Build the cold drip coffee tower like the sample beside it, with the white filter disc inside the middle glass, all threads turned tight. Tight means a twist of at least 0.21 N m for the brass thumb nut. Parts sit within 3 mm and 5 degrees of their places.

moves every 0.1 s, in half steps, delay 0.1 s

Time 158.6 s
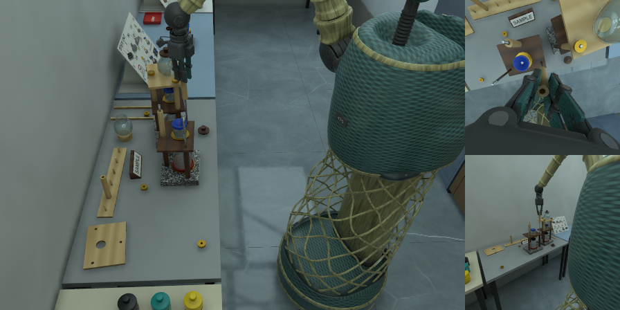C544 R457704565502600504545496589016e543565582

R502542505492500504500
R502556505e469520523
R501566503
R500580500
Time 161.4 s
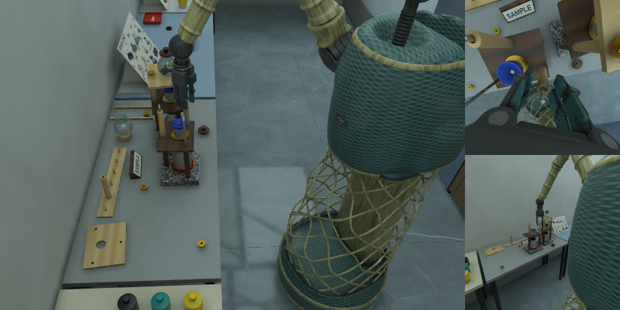C544 R457729566500600500545500589038e527574583

R503428499
R496444494
R485460489500496500500
R462466474500492500500
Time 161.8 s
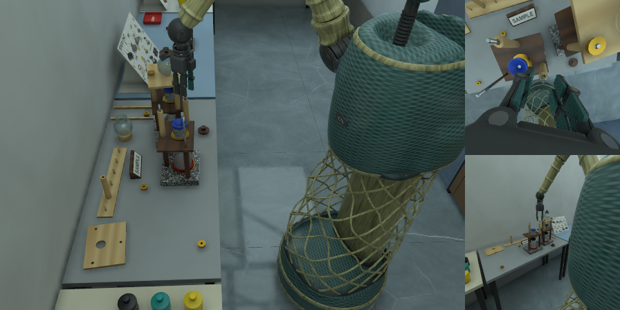C544 R456716565500600500544500590038e535569584

R440464460500488500506e479512499
R423470448500484500500
R413482445500482500500
R411504444500480500500
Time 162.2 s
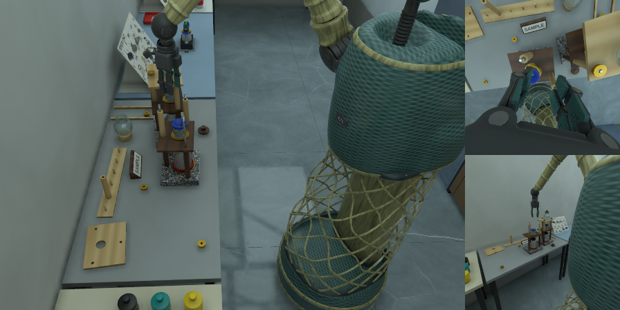C544 R438710554500600500532500595043e527574582

R413524445498480499500
R416544448497478501500
R421556452499478502500
R426564451499478502500
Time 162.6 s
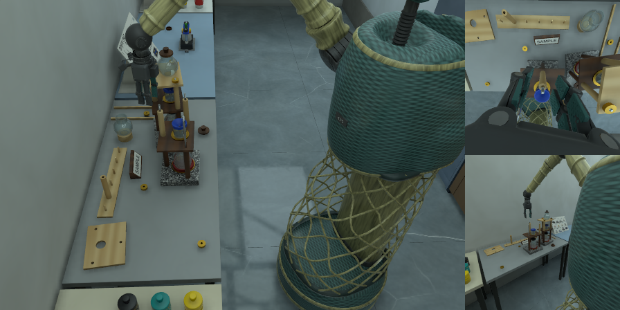C544 R422718544501600500519500598044e511587576

R427566448499478502500e427576477
R431566447499476502500
R431566447499476502500
R433564443499478502500
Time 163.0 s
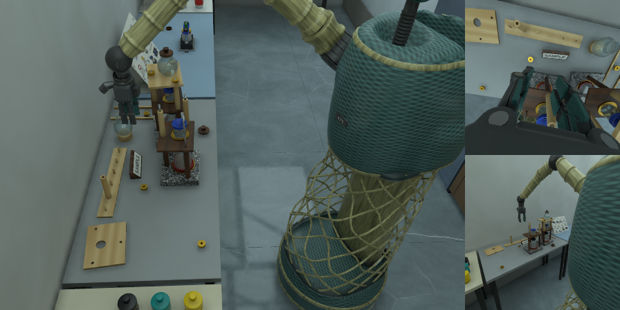C544 R406732533501600500502500600043e496604569

R434562439499478502500
R437560436499478504500
R438562434497478503500
R442564434499480502500
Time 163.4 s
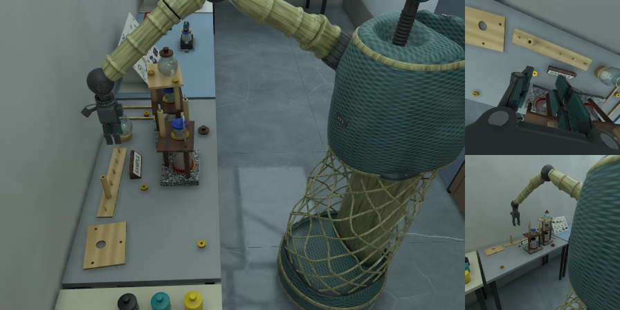C544 R392745520501600500485500599044e485624560

R446570435499480502500
R458582443499482502500
R470590458499484502500
R483584475499488502500
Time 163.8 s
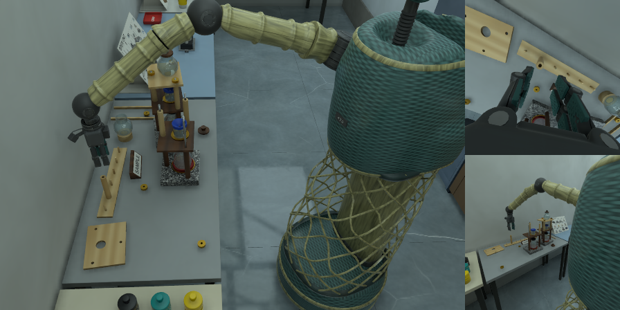C544 R382762508501600500472500596044e478646550

R493568489
R499538496
hold
hold
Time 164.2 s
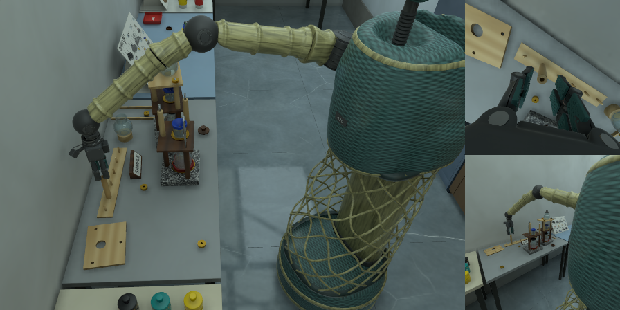C544 R381772507500600500470500595044e477654548

R502500501
hold
hold
R500500500
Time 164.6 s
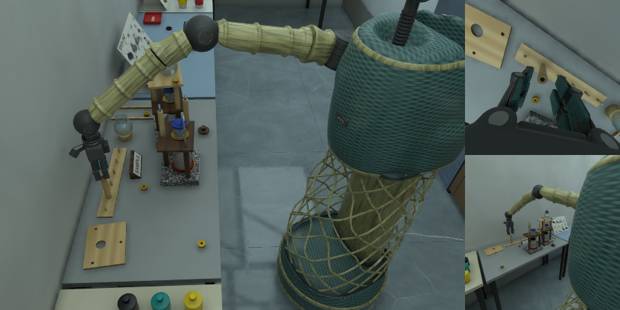C544 R381772507500600500470500595044e476654548

hold
hold
R500518500499498502500
R501536498
R501546498e493536502
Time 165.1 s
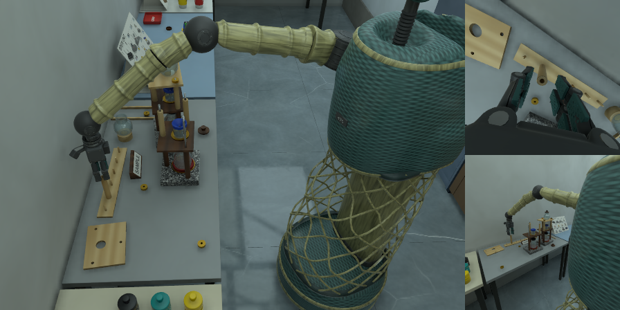C544 R381776507500600500469500595043e476656548

R499540497
R501530503
R502516501
hold
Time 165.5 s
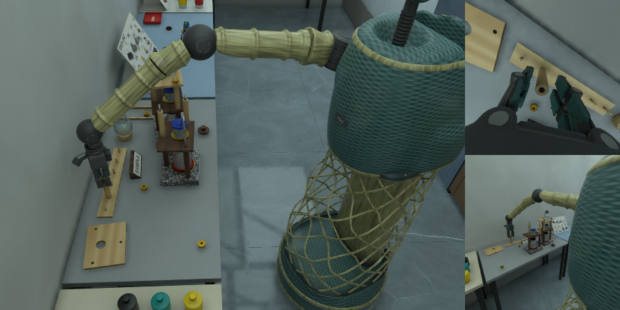C544 R381783507500600500469500595044e475662548

hold
R501498498500500500465
hold
R500500500
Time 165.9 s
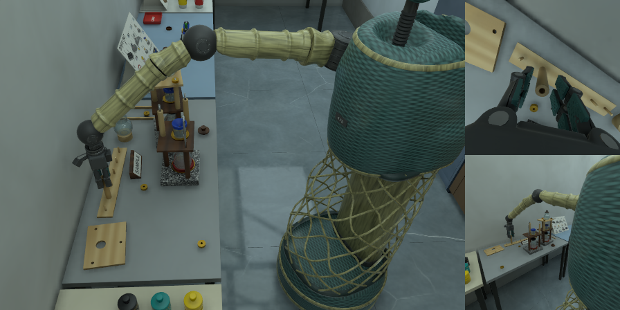C544 R381783507500600500469500595032e475662548

R500500500
hold
hold
hold
hold
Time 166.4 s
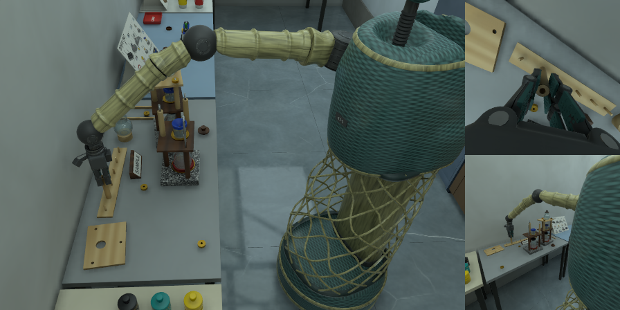C544 R381783507500600500469500595017e475662548

R500486500
R500470500
R500446500
R503426499
R509408499
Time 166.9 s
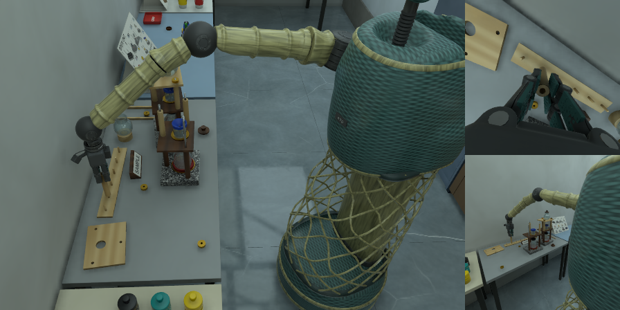C544 R381775507499600499469500595017e476654549

R516400501
R528400503
R543404504
R556410509503500499500
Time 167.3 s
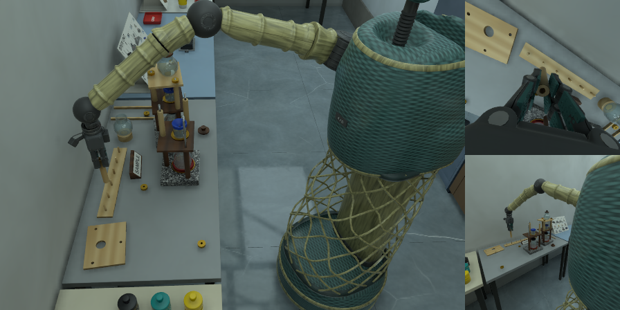C544 R385754507499600499469500595017e482634553

R561412512e539402528
R563414515
R561414519
R564420524503500499500
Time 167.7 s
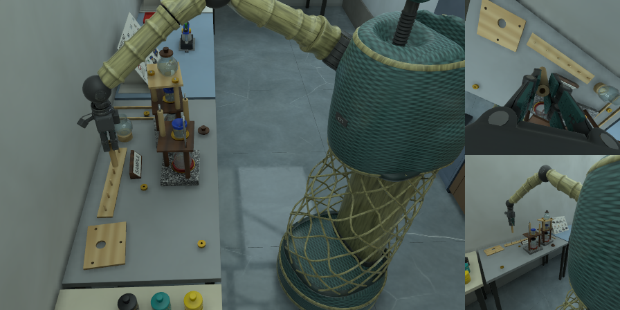C544 R398736510499600500469499595017e491613559

R567424527
R573428527
R578432526
R579436527503500499500
